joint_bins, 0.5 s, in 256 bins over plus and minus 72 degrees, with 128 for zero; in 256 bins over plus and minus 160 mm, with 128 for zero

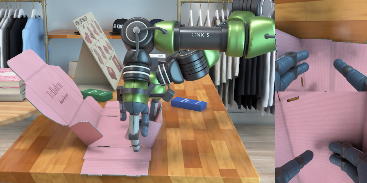R joints -50 -8 81 -76 -47 -87, 440 10 27, 47 0 -88, -88 0 -47, 26, tips 0 -22 145, 12 21 147, -12 21 147. L joints -4 -7 97 -27 -90 -92, 411 214 55, -3 -22 -97, 10 97 -22, 41, tips 0 30 146, 12 -29 147, -12 -28 146. Torso joints 755. Base. Camera 370 1125 422, 4 -96 -27, -100 -5 0

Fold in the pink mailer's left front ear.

128 128 128 128 128 128 94 128 128 128 128 128 128 128 129 129 123 129 126 143 125 141 85 128 128 128 128 128 128 128 127 129 128 128 128 128
